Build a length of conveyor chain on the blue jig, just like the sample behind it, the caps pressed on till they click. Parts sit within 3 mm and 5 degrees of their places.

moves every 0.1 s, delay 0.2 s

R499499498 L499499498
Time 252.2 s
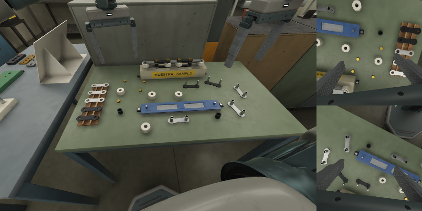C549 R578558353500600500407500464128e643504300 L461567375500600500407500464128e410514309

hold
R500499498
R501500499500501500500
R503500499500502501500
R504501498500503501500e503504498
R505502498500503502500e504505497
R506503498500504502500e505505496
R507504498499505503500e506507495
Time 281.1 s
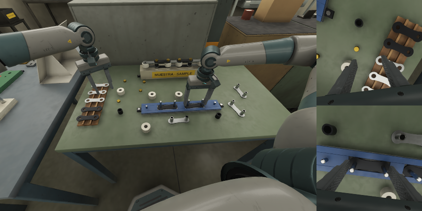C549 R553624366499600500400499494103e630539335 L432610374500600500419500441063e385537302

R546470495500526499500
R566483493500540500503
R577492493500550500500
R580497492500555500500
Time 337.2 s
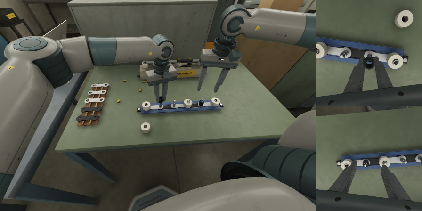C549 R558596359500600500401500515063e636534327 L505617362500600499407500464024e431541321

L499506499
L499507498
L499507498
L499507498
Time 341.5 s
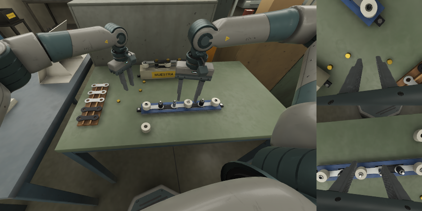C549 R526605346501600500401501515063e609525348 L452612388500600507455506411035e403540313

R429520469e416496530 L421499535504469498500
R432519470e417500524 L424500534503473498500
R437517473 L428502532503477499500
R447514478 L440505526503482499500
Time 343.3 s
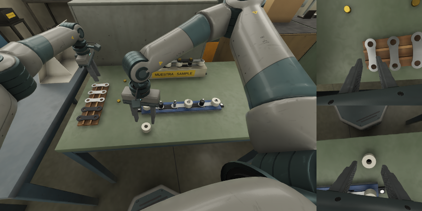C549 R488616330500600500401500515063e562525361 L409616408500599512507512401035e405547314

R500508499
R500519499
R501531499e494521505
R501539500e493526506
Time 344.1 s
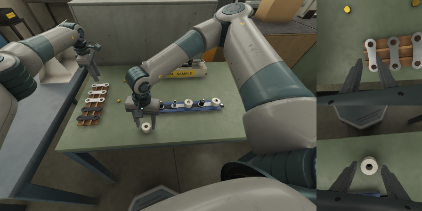C549 R488632330500600500401500515063e559534364 L409616408500599512507512401035e405547314

hold
hold
R500499499500500500500
R500498499
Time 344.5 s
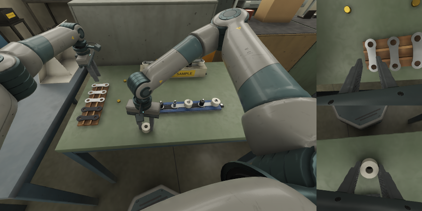C549 R488633330500600500401500515043e560536364 L409616408500599512507512401035e405547314

R500491499
R501482500
R504467503
R511456508
R524453521e542473490
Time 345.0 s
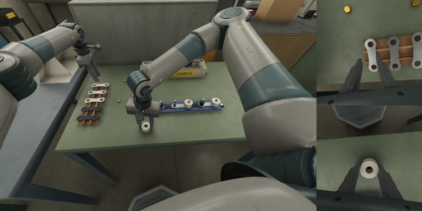C549 R488630331500600500401500515043e561533363 L409616408500599512507512401035e405547314

R539459533e560480487
R551472544e570490484
R557484549
R558492551
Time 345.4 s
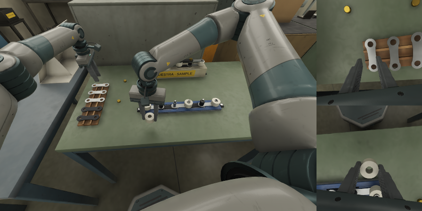C549 R497616339499600500401499515043e579525360 L409616408500599512507512401035e405547314

R556496549
R549499542
R540501534e534509486
R527505523
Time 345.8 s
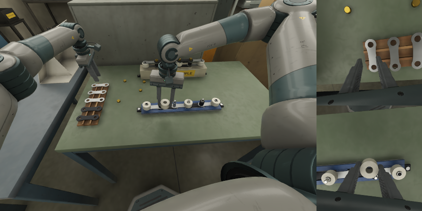C549 R517613357499600499401499515043e601529353 L409616408499599512507512401035e405547314

R516507514
R507506506 L499499497
hold
hold
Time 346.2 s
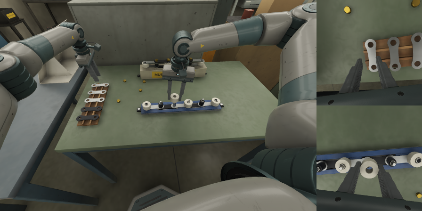C549 R524615363500600500401500515043e607531350 L409616408499599512507512401035e405547314

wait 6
R499499499
R499501499
R499503499500500499500
R499505499
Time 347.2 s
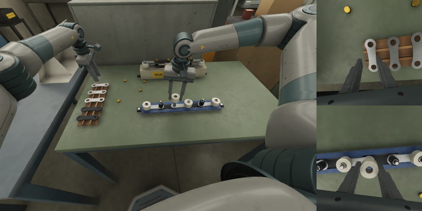C549 R524615364500600500401500515043e607531351 L409616408499599512507512401035e405547314

R499505499
R499506499
R500506498
R500506498
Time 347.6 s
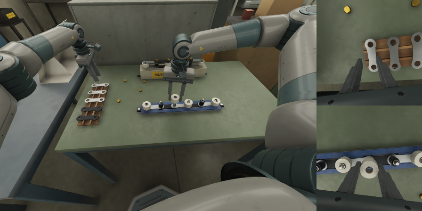C549 R524617364501600500401501515043e606532351 L409616408499599512507512401035e405547314

R500506498
R500506499
R500506499
R499506499
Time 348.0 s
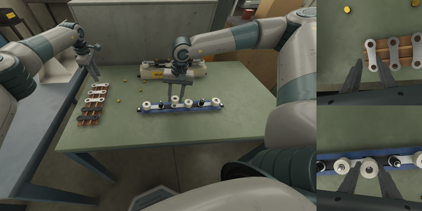C549 R524620364500600500401500515043e606533352 L409616408499599512507512401035e405547314

R499507498
R499507498
R499507498
R499506498
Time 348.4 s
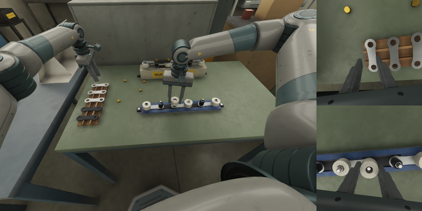C549 R524622364501600500401501515043e605534352 L409616408499599512507512401035e405547314

R499506498
R499506499
R499507499
R499507499
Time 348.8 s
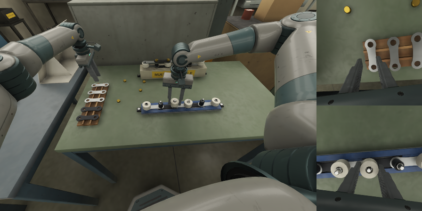C549 R524624364501600500401501515043e605536352 L409616408499599512507512401035e405547314

R499506499
hold
R499501499
hold
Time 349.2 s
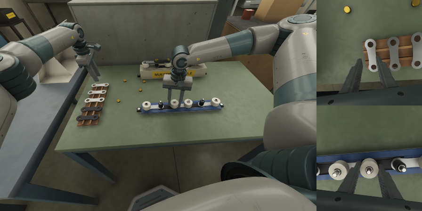C549 R524627364501600500401501515043e605537353 L408616408499599512507512401035e405547314

hold
R499500498500500500511
hold
hold
hold
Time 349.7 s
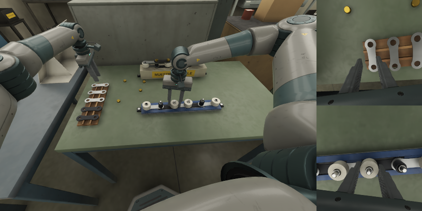C549 R524627364501600500401501515054e605537353 L409616408499599512507512401035e405547314

R500494499 L500502497
R500486499e500491499 L499509496
R499475505500505500500e500486498 L497520496
R496464515500516500500e497480498 L496529496
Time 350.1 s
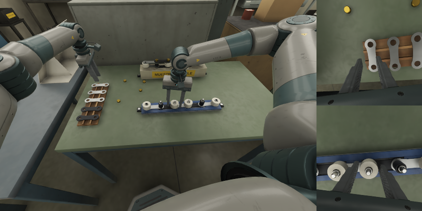C549 R524626364500600500401500515054e605536353 L409617408499599512507512401035e404548314

R493461530500530500500 L496532496
R490467546501545500500 L498529497
R488478556501555500500 L499521497500500501500
R487487560501560500500e469492512
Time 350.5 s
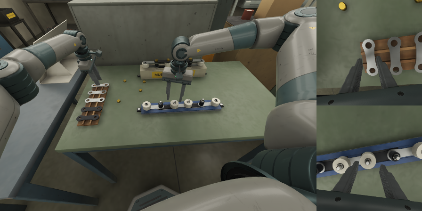C549 R523615372500600500409500543054e603530352 L408627408500599512507512401035e404553314

R487491562501561500489 L500504497500500500478
R487492562501559500500
R488493557501551500500
R490494547501538500500
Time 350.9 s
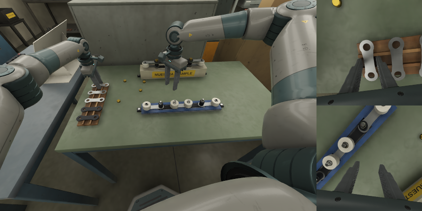C549 R519612390500600499450501586043e593528356 L408630407499599512507512401025e404555314

R493496534501524500500 L500495498
R496497519 L500487498
L500472497
L501454496
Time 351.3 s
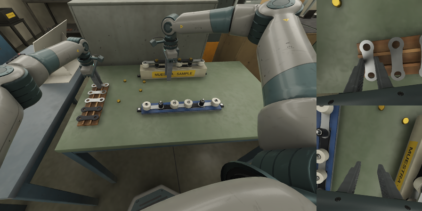C549 R516610406500600499491501600043e586529358 L408629407499599512507512401024e404554313

L501438495
L502425493
L505418492
L508415491
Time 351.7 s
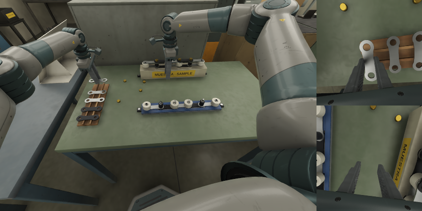C549 R516610407500600500492500600043e585529359 L408615407499599512507512401024e402544312

L511414489
L515415487
L523419483
L535429477
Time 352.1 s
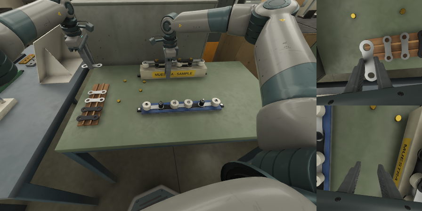C549 R516610407500600500492500600043e585529359 L411584404499599512507512401024e405529311

L548445470
L561467463e494472487
L569485458499499500500
L573496456
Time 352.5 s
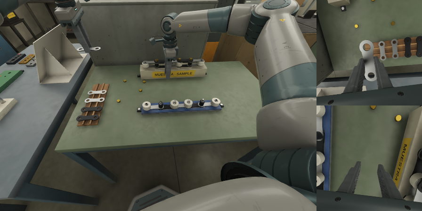C549 R516610407500600500492500600043e585529359 L426564397499599513507513401024e405516307

L575499456
L576500457
L577500457
L577501457
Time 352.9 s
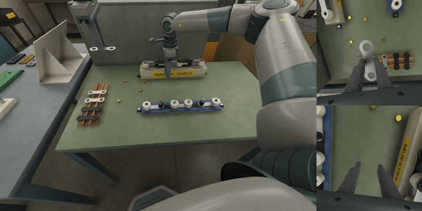C549 R516610407500600500492500600043e585529359 L447563385498599512508513401024e405510304

L577503457500500499500
L576507459
L569520462
L557541469e525511513
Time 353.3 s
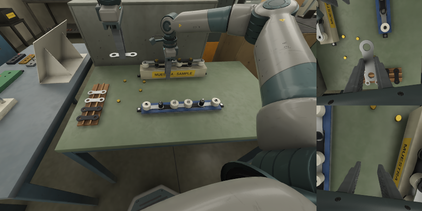C549 R516610407500600500492500600043e585529359 L472563372498599513508513401024e413507306

L542561477
L528575485
L519581491
L512582495
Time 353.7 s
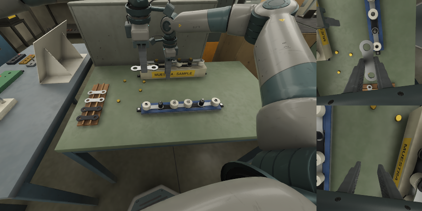C549 R515610407500600500492500600043e584529359 L492581362498599512508513401024e419512311

L509576496
L505565497
L502551498
L500536498
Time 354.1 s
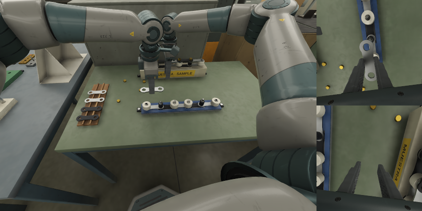C549 R515610407500600500492500600043e585529359 L495607361499599512509512401024e421526316

L500523498
L500511499
hold
L499500499
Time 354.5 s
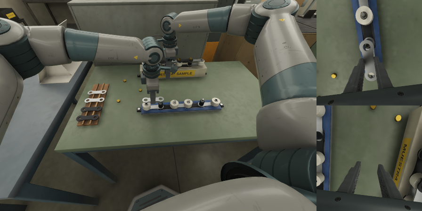C549 R516610407500600500492500600043e585529359 L496617361499599512508512401024e421532317

hold
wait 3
L498498499
hold
hold
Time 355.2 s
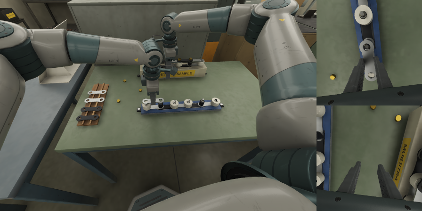C549 R515610407500600500492500600043e585529359 L495617361499599512508512401024e421532317

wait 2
L500499499
L501499500
L501500500
L500502500
L500504499
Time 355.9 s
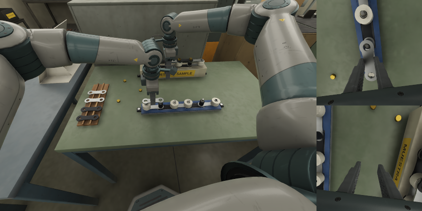C549 R515610407500600500492500600043e585529359 L495617361499599512508512401024e421532317

L500506499
L500506499e502503501
L499506499
L499506498
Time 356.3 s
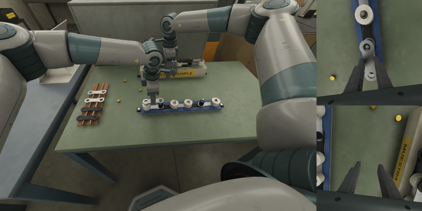C549 R515610407500600500492500600043e585529359 L496619362499599512508512401024e421533317

L499506498
L500506498
L500506499
L500505499
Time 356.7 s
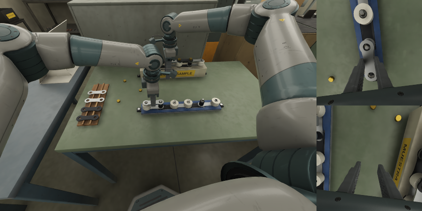C549 R515610407500600500492500600043e585529359 L496622362499599512508512401024e422534318

hold
hold
L499501498500500500511
hold
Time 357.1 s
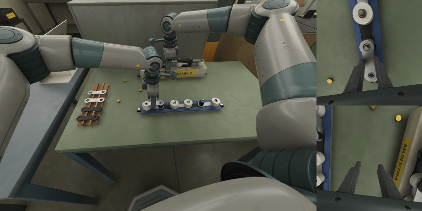C549 R515610407500600500492500600043e585529359 L496623362499599512508512401024e422535318

hold
hold
L499496499
L498490498
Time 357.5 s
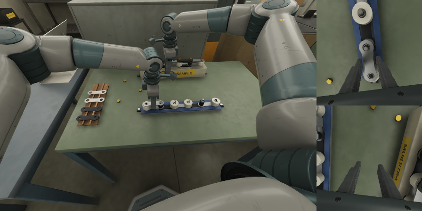C549 R515610407500600500492500600043e585529359 L496624362499599512508512401035e422535318

R498499498 L495483495500502500500
R490499497 L484478484500507501500
R478500495 L471476472500512501500
R459501493500501501500e467501508 L457476459499519501500
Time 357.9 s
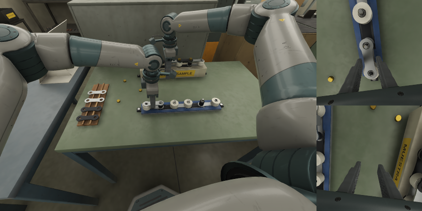C549 R515610407500600500492500600043e584529359 L494619360499599512506512401035e419532317

R442501490500501503500e457501509 L447477451498526502500
R427502488500500504500e447502509 L443478446498531502500
R418503486500500505500 L442479444497535503500
R414503486500500506500 L442480443496537503500
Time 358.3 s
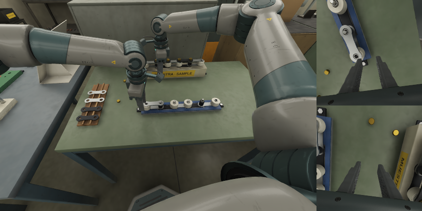C549 R498611404497600499492500600043e572529361 L479612346500599512480512403035e401526309

R412503485500500507500 L441480442496539503503e438492456
R411503485500500508500 L441481442495539503500e440493452
R411503484500500508500 L441480442495539503500
R411503485500500508500 L441480442495537503500
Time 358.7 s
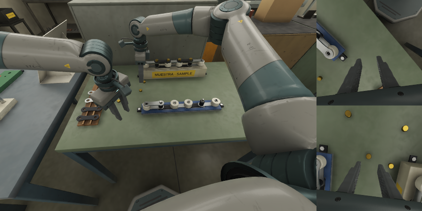C549 R470613400491600499492501600043e552532363 L460606328501600508441508420038e380523294

R411503485500500508500 L442481443495534503500
R411503485500500507500 L445482446495529502500e453502441
R412503485500500507500 L451483452495524502500e460501444
R417503486501500506500 L461487461496517501500
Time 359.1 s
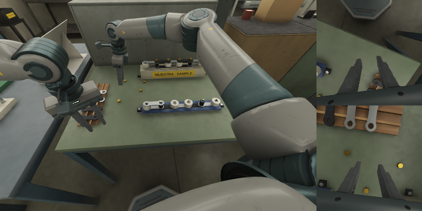C549 R437614395482598498492501600043e529537360 L439599308501600503412502452038e363523275

R425503488501500505500 L473490472497511501500
R441502491501500504500 L485494483
R458501493 L494496492499503501500
R477500496
